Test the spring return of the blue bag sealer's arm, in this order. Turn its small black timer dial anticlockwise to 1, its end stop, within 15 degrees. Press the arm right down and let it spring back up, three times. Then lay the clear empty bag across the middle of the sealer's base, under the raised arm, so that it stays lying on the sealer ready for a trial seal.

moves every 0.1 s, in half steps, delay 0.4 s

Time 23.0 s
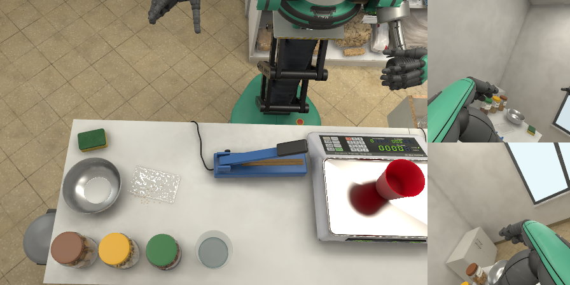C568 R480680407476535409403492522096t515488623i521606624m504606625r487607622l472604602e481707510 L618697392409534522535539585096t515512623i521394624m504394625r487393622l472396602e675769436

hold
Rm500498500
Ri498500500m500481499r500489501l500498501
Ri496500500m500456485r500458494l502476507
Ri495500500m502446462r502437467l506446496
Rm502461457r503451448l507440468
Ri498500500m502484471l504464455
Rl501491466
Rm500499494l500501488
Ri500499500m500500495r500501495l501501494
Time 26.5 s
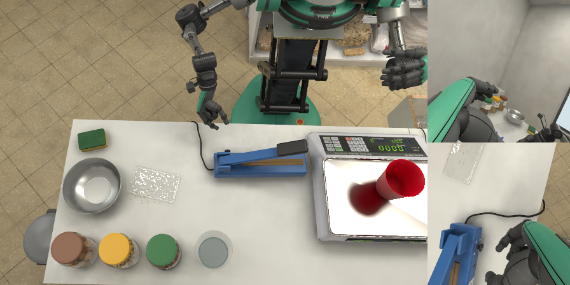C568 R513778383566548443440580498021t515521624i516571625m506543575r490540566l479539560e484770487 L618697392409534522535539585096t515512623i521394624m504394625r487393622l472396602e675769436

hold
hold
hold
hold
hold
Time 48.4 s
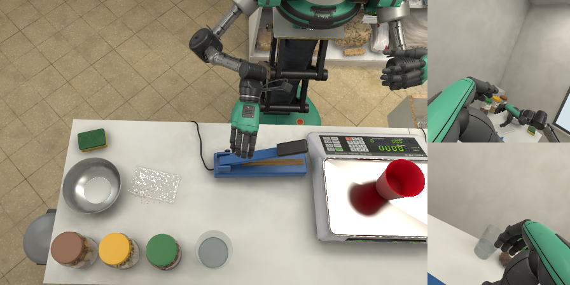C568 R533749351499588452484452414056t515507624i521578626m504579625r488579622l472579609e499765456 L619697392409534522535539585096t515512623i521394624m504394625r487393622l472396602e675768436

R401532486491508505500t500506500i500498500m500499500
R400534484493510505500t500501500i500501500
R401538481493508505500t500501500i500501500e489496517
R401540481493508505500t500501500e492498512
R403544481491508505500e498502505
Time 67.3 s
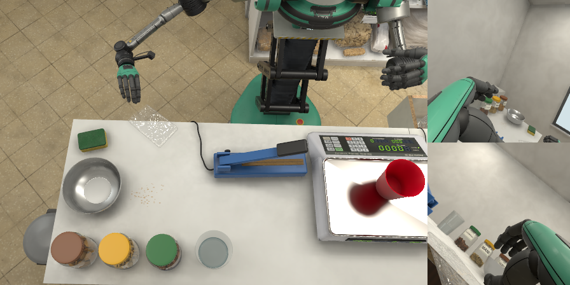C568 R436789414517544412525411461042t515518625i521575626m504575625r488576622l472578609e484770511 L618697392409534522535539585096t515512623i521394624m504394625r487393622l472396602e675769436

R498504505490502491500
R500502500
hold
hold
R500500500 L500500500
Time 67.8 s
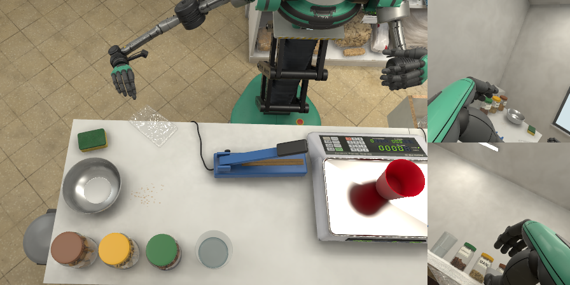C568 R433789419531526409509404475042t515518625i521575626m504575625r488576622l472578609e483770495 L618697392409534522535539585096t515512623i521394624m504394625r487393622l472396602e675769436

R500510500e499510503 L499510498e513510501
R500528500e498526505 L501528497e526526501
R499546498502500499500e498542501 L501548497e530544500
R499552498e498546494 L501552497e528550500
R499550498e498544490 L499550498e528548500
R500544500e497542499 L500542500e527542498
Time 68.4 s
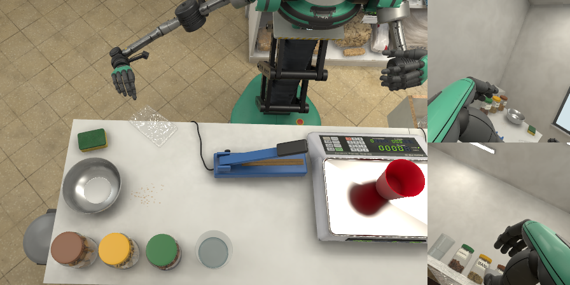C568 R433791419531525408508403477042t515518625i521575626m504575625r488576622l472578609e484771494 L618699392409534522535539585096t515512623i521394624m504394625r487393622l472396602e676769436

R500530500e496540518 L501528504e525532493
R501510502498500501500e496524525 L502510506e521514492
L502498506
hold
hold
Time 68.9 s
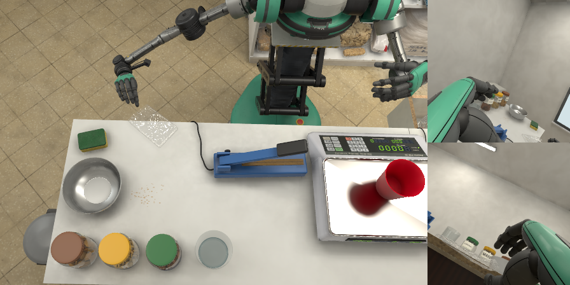C568 R433804419531525408508403476042t515518625i521575626m504575625r488576622l472578609e483782493 L618712392409534522535539585096t515512623i521394624m504394625r487393622l472396602e683781436

hold
R505500485500498500500
R510500471
R512500463500498500500
R513502465500498500500t500504500i500497500m500497500r500497500l500497500 L500500500
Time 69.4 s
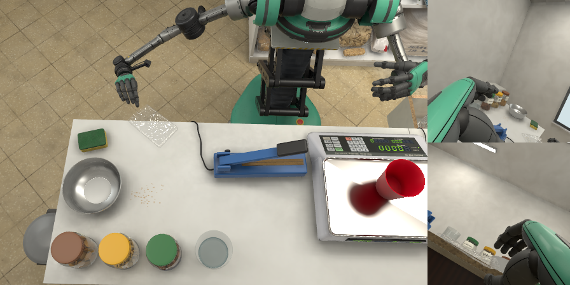C568 R433804419531525408508403477042t515518625i521575626m504575625r488576622l472578609e483785496 L619712393409534522535539585096t515512623i521394624m504394625r487393622l472396602e686782435

R513500465499496498500t500503499i500498500m500499500r500495500l500494500
R513500465t500508498i500496499m500498499r500493500l500493500
R510500471500498500500t500505500i500495500m500496500r500496500l500497500
R509500478i500495500r500495500l500495500
R506500487500498500500t500502500i500496500m500496500r500496500
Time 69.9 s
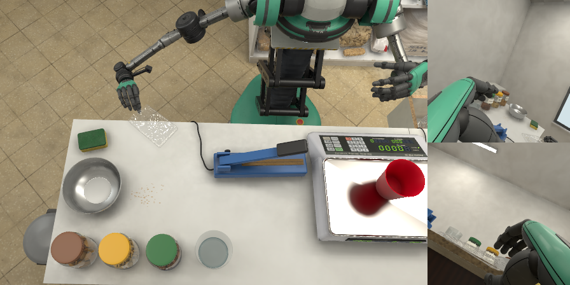C568 R436804412533524409508403477039t515520625i521574626m504573625r488574622l472576609e483786492 L619712392409534522535539585096t515512623i521394624m504394625r487393622l472396602e686783435

R502500495t500504500i500496500m500495500
Rt500502500i500499500m499500500
Rt500506499i500497500m500499500r500497500l500497500
Rt500503500i500496500m500496500r500495500l500495500
Rt500503500i500495500r500495500l500495500
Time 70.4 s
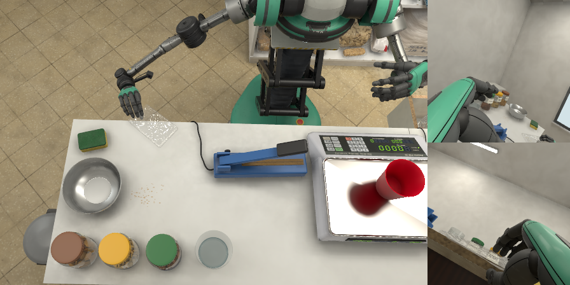C568 R438804406535524409508403477027t515526624i521567625m504568625r488566622l472568609e484786487 L619712392409534522535539585096t515512623i521394624m504394625r487393622l472396602e686783435

Rt500502501i500495500m500495500r500495500l500495500
Rt499503500i500495500m500495500r500495500l500495500
Rt499504500i500495500m500495500r500495500l500495500
Rt500505500i500495500m500495500r500495500l500495500
Rt500505500i500495500m500495500r500495500l500495500
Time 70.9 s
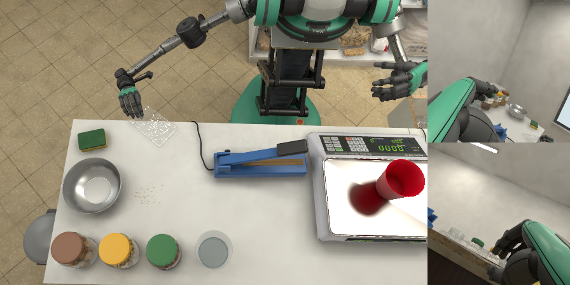C568 R438804406535524409508403477016t516531624i521562625m504563625r488560622l472562609e484786486 L619712392409534522535539585096t515512623i521394624m504394625r487393622l472396602e686783435

Rt500505500i500494500m500495500
Rt500505500i500494500m500495500r500494500l501495500
Rt500505500i500493499m500495500l501495500
Rt500508499m500494499
Rt500504499i500497499m500493499
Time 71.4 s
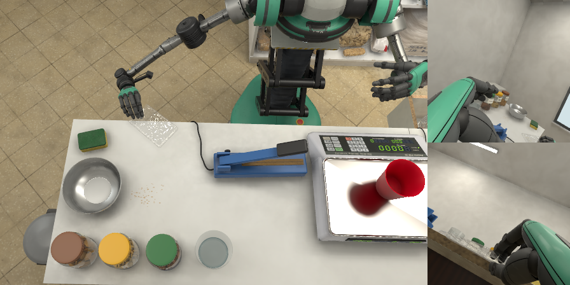C568 R438804406535524409508403477003t515537624i521555626m504556625r488553622l472555609e484786486 L618712392409534522535539585096t515512623i521394624m504394625r487393622l472396602e686783435

Rt501509497i500494498m500498498
Rt501515495i499491497m500497497
Rt501519494i499490497m501497498
hold
hold
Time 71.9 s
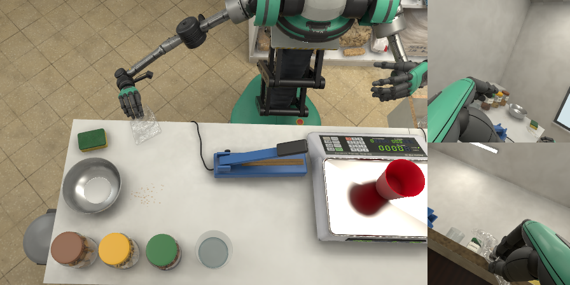C568 R438804406535524409508403477000t515536626i521552626m504550626r488547622l473549609e484786486 L618712392409534522535539585096t515512623i521394624m504394625r487393622l472396602e686783435

R499486503497502499500
R498472505496502500500m500494497
R497460510493504498500t500515495
R498452511492504496500
R499442513490504497500
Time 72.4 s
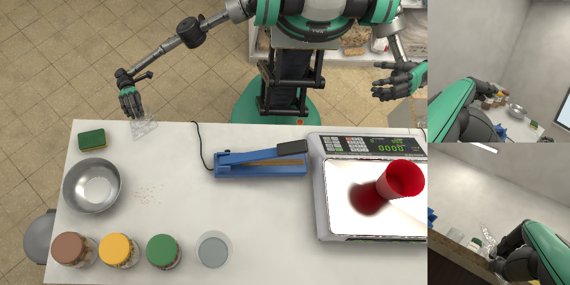C568 R438804406535524409508403478000t516539625i522554627m504553627r488547622l473549609e484786486 L619712392409534522535539585096t515512623i521394624m504394625r487393622l472396602e686783435

R497436514489504498500
R495436515488504496500
R495438515490504495500
R497444514492504496500
R498454511493504498500
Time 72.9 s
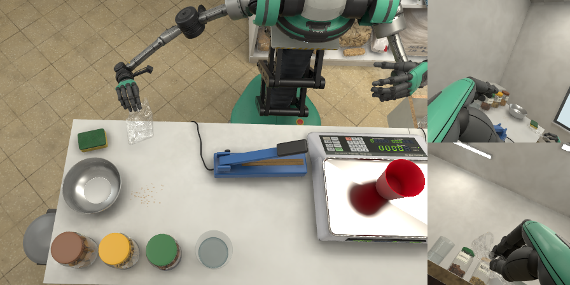C568 R437792408532517407505401484000t515541625i523553627m504551626r488547622l473549609e483785498 L618712392409534522535539585096t515512623i521394624m504394625r487393622l472396602e686783435

R498474507
hold
R500498500
hold
hold
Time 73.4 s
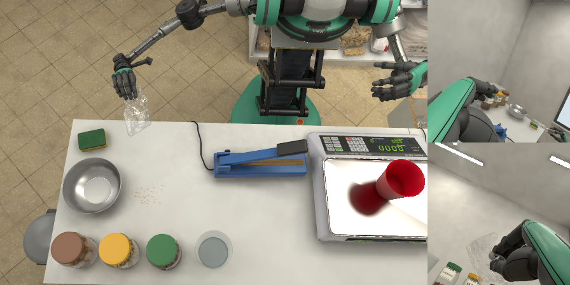C568 R436777411529509405503400491000t514540625i523553627m504551626r488547622l473549609e482783506 L619712392409534522535539585096t515512623i521394624m504394625r487393622l472396602e686783435

hold
hold
hold
hold
hold
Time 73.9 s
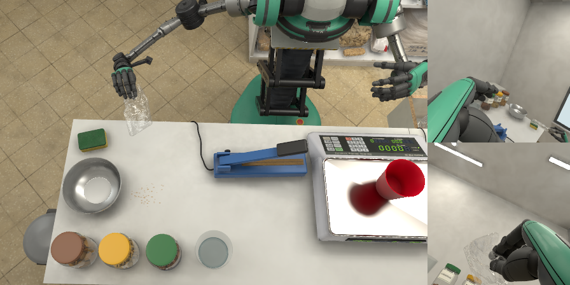C568 R436777411529509405502400491000t514540625i523553626m504551626r488547622l473549609e482783507 L618712392409534522535539585096t515512623i521394624m504394625r487393622l472396602e686783435

hold
hold
hold
hold
hold
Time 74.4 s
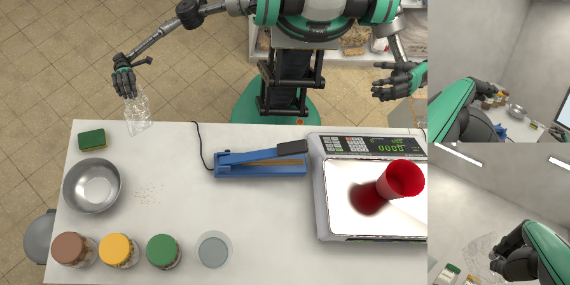C568 R436777411529509405502400491000t514540625i523553626m504551626r488547622l473549609e482783507 L618712392409534522535539585096t515512623i521394624m504394625r487393622l472396602e686783435

hold
hold
hold
hold
hold
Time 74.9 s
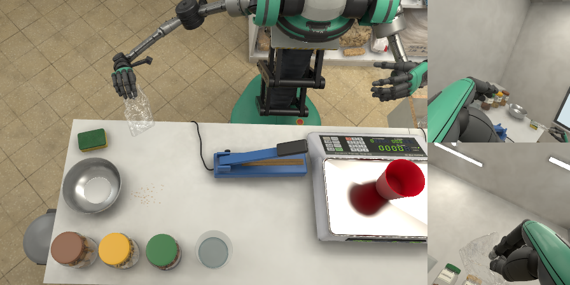C568 R436777411529509405502400491000t514540625i523553626m504551626r488547622l473549609e482783507 L618712392409534522535539585096t515512623i521394624m504394625r487393622l472396602e686783435

hold
hold
hold
hold
hold
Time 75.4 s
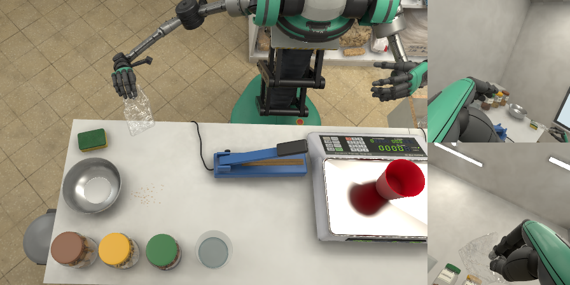C568 R436777411529509405502400491000t514540625i523553626m504551626r488547622l473549609e482783507 L618712392409534522535539585096t515512623i521394624m504394625r487393622l472396602e686783435

hold
hold
hold
hold
hold
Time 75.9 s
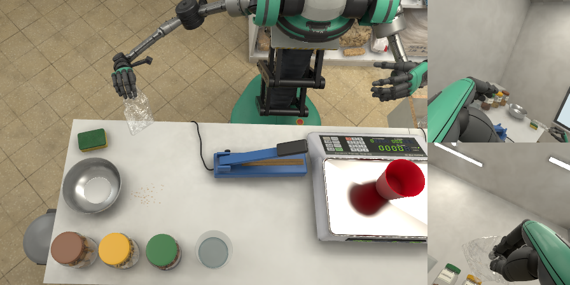C568 R436777411529509405502400491000t514540625i523553626m504552626r488547622l473549609e482783507 L618712392409534522535539585096t515512623i521394624m504394625r487393622l472396602e686783435

hold
hold
hold
hold
hold
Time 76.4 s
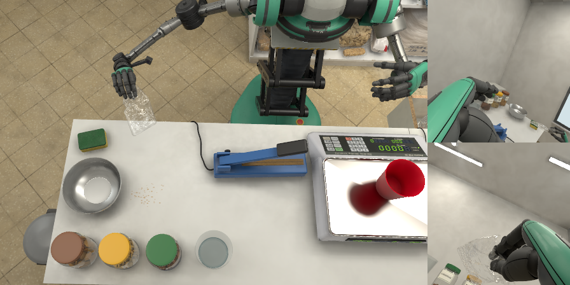C568 R436777411529509405502400491000t513540625i523553626m504551626r488547622l473549609e482783507 L618712392409534522535539585096t515512623i521394624m504394625r487393622l472396602e686783435

hold
hold
hold
hold
hold
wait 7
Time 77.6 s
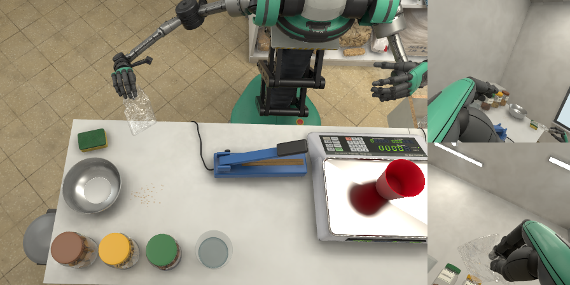C568 R436777411529509405502400491000t513540625i523553626m504551626r488547622l473549609e482783507 L618712392409534522535539585096t515512623i521394624m504394625r487393622l472396602e686783435

hold
hold
hold
hold
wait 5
R523500498499500503500
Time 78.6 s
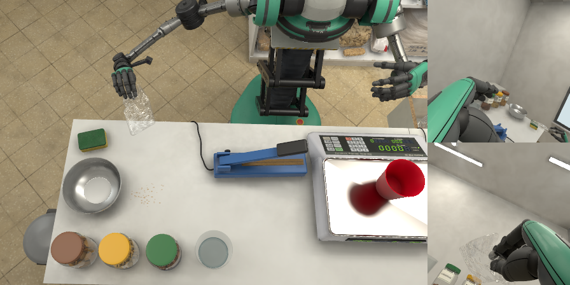C568 R436777411529509405502400491000t513540625i523553626m504551626r488547622l473549609e482783507 L618712392409534522535539585096t515512623i521394624m504394625r487393622l472396602e686783435

R545498496496500508500
R565498497496500512500
R576496497497500514500
R587498497495498515500
R595498497494498517500
R599496495494498517500
R600498494496500518500
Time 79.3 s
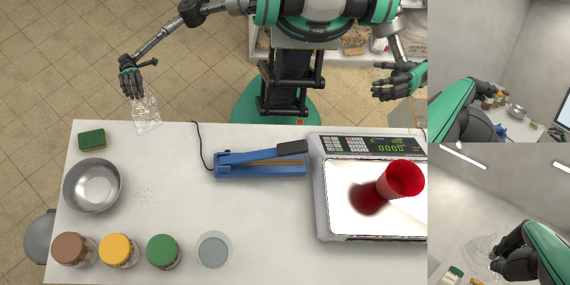C568 R444777411528509405507401493000t513540625i523553626m504551626r488547622l473549609e485786512 L618712392409534522535539585096t515512623i521394624m504394625r487393622l472396602e686783435

R602500494494498517500
R602502494494498517500
R600506494494498517500
R600512494493498515500
R600516494492498514500
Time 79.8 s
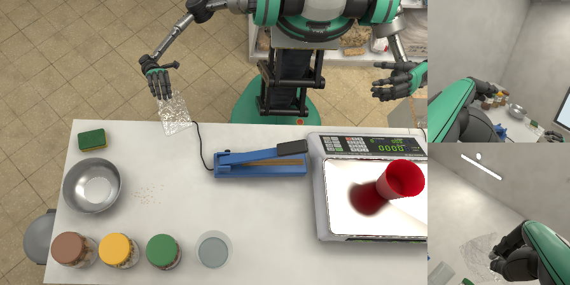C568 R468776410527509404522403497000t514540625i523553626m504551626r488547622l473549609e493792523 L618712392409534522535539585096t515512623i521394624m504394625r487393622l472396602e686783435

R599520495490500514500
R599522495490498514500
R598522493492498514500
R598522493492498514500
R597524496492498514500
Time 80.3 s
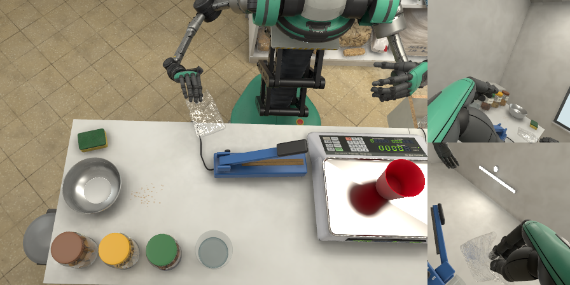C568 R495778408527507404536407503000t514540625i523553626m504551626r488547622l473549609e501798529 L618712392409534522535539585096t515512623i521394624m504394625r487393622l472396602e686783435

R594524495492498512500
R588522495492500512500
R578518497493500511500
R565514497495498510500
R552512497496498508500
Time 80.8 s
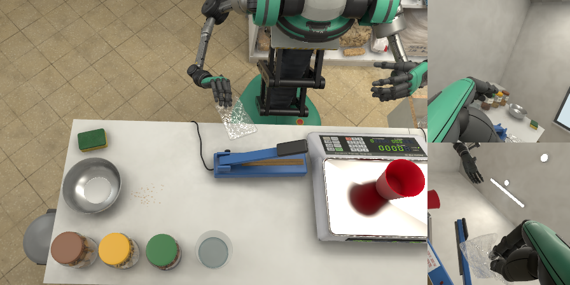C568 R521784407526502404547413511000t513540625i522553626m504551626r488547622l473549609e509804530 L618712392409534522535539585096t515512623i521394624m504394625r487393622l472396602e686783435

R540510498498498505500
R523506498
hold
R501500502
hold
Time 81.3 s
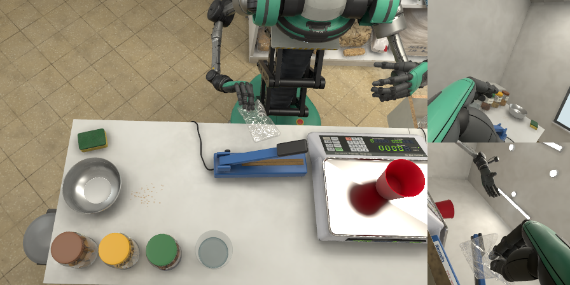C568 R540788406526499404555418516000t513540625i522553626m504551626r488547622l473549609e514808530 L619712392409534522535539585096t515512623i521394624m504394625r487393622l472396602e686783435

hold
hold
hold
hold
hold
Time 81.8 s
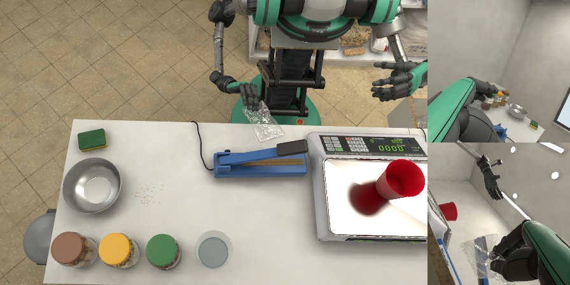C568 R543789406527499404556419517000t513540625i522553626m504551626r488547622l473549609e515808530 L619712392409534522535539585096t515512623i521394624m504394625r487393622l472396602e686783435

hold
hold
hold
hold
hold
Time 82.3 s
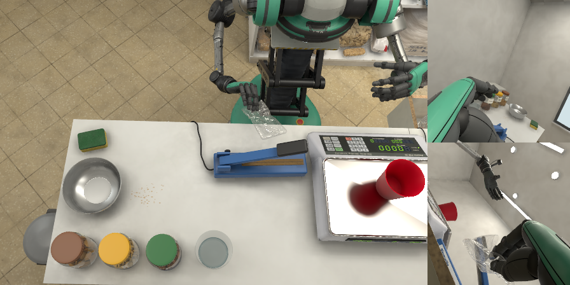C568 R543789406527499404556419517000t513540625i522553626m504551626r488547622l473549609e515808530 L619712392409534522535539585096t515512623i521394624m504394625r487393622l472396602e686783435

hold
hold
hold
hold
hold
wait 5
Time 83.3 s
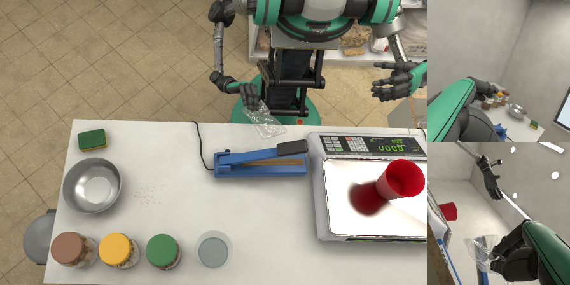C568 R543789406527499404556419517000t513541625i522553626m504551626r488547622l473549609e515808530 L619712392409534522535539585096t515512623i521394624m504394625r487393622l472396602e686783435

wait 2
R506500487499504498500
R510500475501508497500
R515498465505510496500
R519498459506512493500
R520498452505514492500
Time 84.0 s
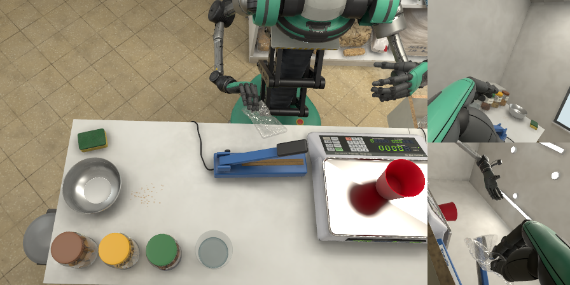C568 R543789406527499404556419516000t513541625i522553626m504551626r488547622l473549609e515808530 L619712392409534522535539585096t515512623i521394624m504394625r487393622l472396602e686783435

R521498447505516492500
R522498445506518493500
R523498442508518493500
R519498442508520493500
R512498442507520495500
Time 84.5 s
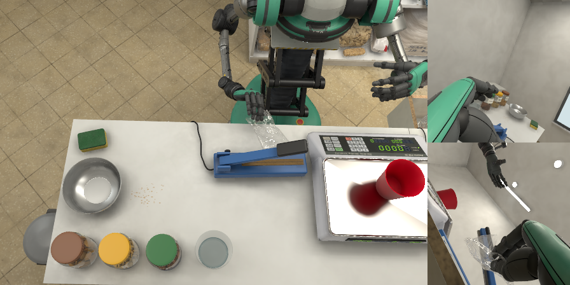C568 R547789395516501401552415508000t513541625i522553626m504551626r488547622l473549609e519813523 L618712392409534522535539585096t515512623i521394624m504394625r487393622l472396602e686783435

R506498447506518500500
R499500451506516500500
R497504458506514500500
R497506465506512500500
R499508475504508500500
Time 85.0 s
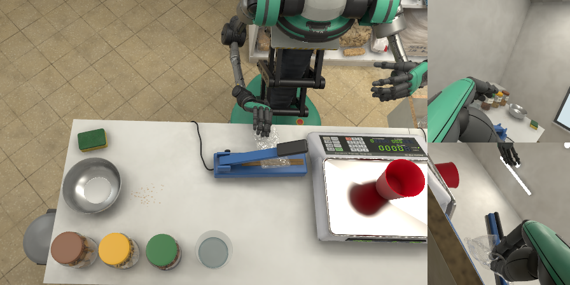C568 R551789379500507400548412494000t513541625i522553626m504551626r488547622l473549609e528820511 L619712392409534522535539585096t515512623i521394624m504394625r487393622l472396602e686783435

R500510483503506501500
R499506492
hold
hold
hold
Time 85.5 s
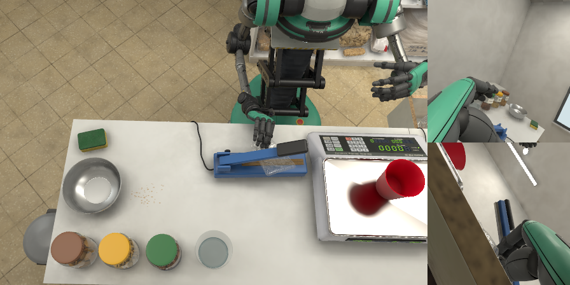C568 R550791370490512401547413485000t513541625i522552626m504551626r488547622l473549609e533822503 L619712392409534522535539585096t515512623i521394624m504394625r487393622l472396602e686783435

hold
hold
hold
hold
hold
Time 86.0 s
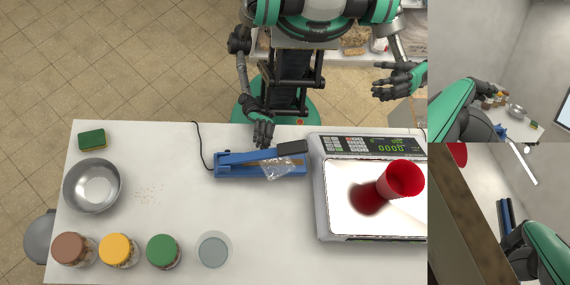C568 R550791369489512401547413484000t514540625i522552626m504551626r488547622l473549609e535823502 L619712392409534522535539585096t515512623i521394624m504394625r487393622l472396602e686783435

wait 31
R499500498502502499500
R499500498504508499500
R502500499506514498500
R502500499510518498500
R501498497510522498500
R500500496510522498500
R500500496509520496500
R500500496507516497500
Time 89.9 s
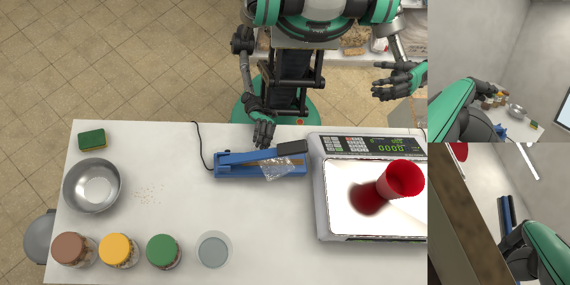C568 R550791369482515403545413478000t514540625i522553626m504551626r488547622l473549609e538823502 L618712392409534522535539585096t515512623i521394624m504394625r487393622l472396602e686783435

R499502496506514500500
R499502496504508500500
hold
hold
hold
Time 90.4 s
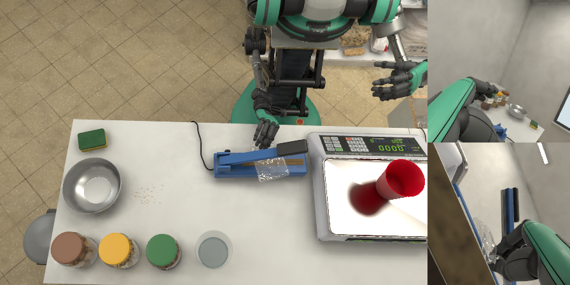C568 R550791370467523408538415465000t514540625i522552626m504551626r488547622l473549609e552824502 L619712393409534522535539585096t515512623i521394624m504394625r487393622l472396602e686783435

hold
R499500498
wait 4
Rt502510497i498493498m500500499r499503500l498503501
Rt502495499i499508501m500512500r499514501l497514502
Rt502480500i499520500m500520500r499525501l499525501
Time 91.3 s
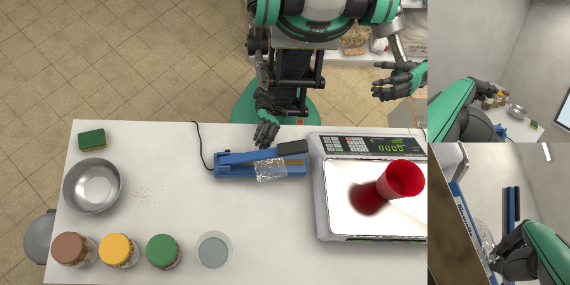C568 R550791370465524410538415463000t514540625i522552626m504551626r488547622l473549609e554824502 L619712392409534522535539585096t515512623i521394624m504394625r487393622l472396602e686783435

Rt501475500i500523499m500523500r500526500l501525499
Rt500481500m500516500r501515499l502516498
Ri500508499r501507499l501508498
hold
hold
hold
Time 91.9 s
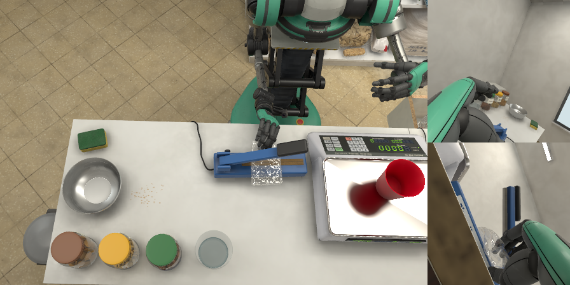C568 R550791369465524410538415462030t515524625i521569626m504570626r486571623l471572611e554824502 L619712392409534522535539585096t515512623i521394624m504394625r487393622l472396602e686783435

Rt500501500m500499500l501499500
R499500509499500498500t500495500i500505500m500505500r500505500l501503500
R498502524499498496500t500492500i500508500m500508500r500508500l500508500
R495500543498494494500
R491498557500490494500t500500499i499500500m500500499r500500499l500501500
R479492563499488492500t500497500i500503500m500503500r500503500l500503500
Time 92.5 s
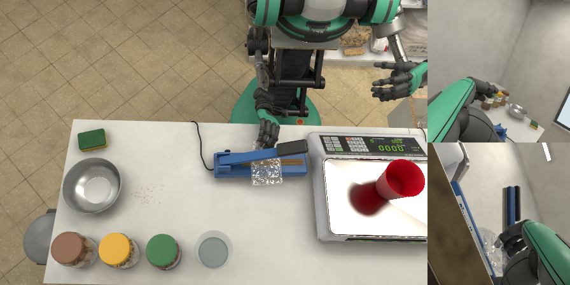C568 R550791369465524410538415463047t515516625i521577625m504578626r487578622l472580609e554824502 L619712392409534522535539585096t515512623i521394624m504394625r487393622l472396602e686783435

R463482561498488488500t500491500i500509500m500509500r500509500l501505499
R449470551497486486500t500485500i500514500m500514500r500515500l500509497
R438462540498486488500t500484499i500513500m500516500r500513500l500512495
R434458533496486489500t500487499i500509500m500513500r500512500l499511495
R433458532496486489500i500507499r500508500l499507496
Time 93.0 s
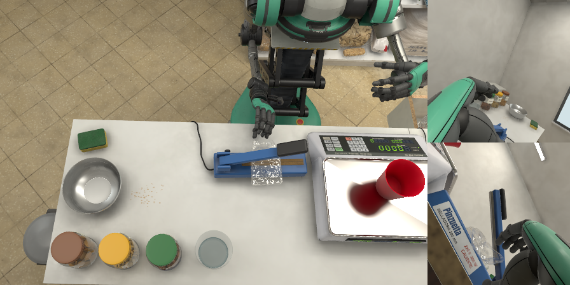C568 R547790382473525407535413466063t515508624i521586626m504586625r487586622l472590609e548822514 L619712392409534522535539585096t515512623i521394624m504394625r487393622l472396602e686783435

R437458532498486488500i500504499l500503498
R443462530498488488500
R452468525496490491500
R462476518497492493500
R476484511e488488509
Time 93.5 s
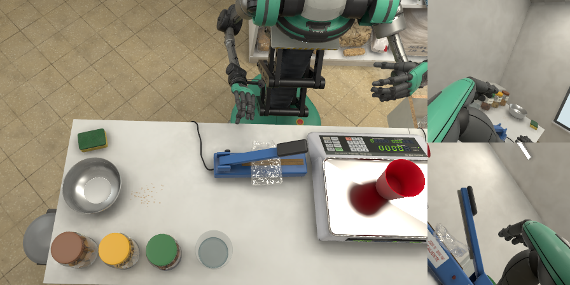C568 R531780392488525404529408473096t515489623i521604625m504606626r487606622l472603603e524815524 L618712392409534522535539585096t515512623i521394624m504394625r487393622l472396602e686783435

R489492504
hold
hold
hold
hold
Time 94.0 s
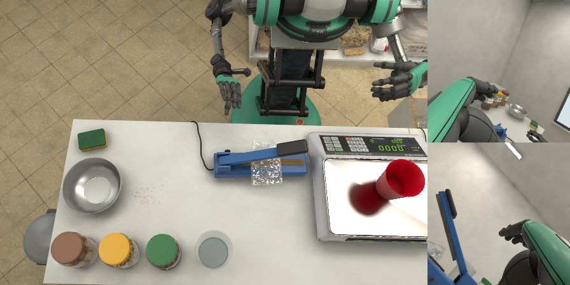C568 R521774397497524403524406476096t515488623i521605624m504606626r487606622l473602604e512806530 L618712392409534522535539585096t515512623i521394624m504394625r487393622l472396602e686783435

hold
hold
hold
hold
hold
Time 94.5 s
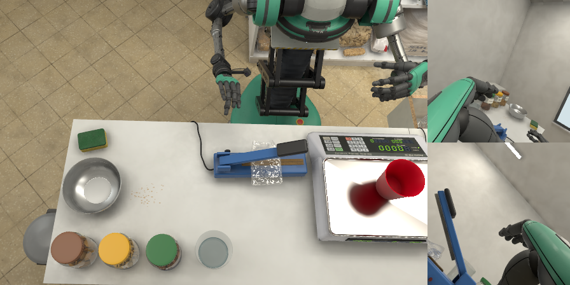C568 R521774397497524403524406476096t515488623i521605624m504606626r487606622l473602604e512806530 L619712392409534522535539585096t515512623i521394624m504394625r487393622l472396602e686783435

hold
hold
hold
hold
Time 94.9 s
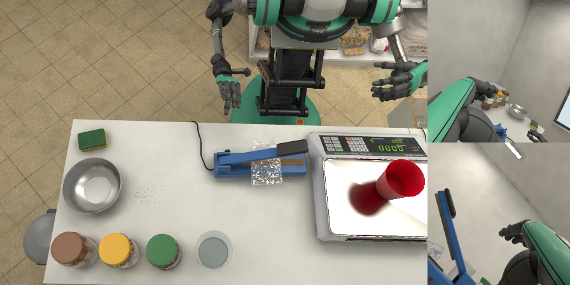C568 R521774397497524403524406476096t515488623i521605624m504606626r487606622l473602604e512806530 L619712392409534522535539585096t515512623i521394624m504394625r487393622l472396602e686783435

hold
hold
hold
hold
hold
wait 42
done
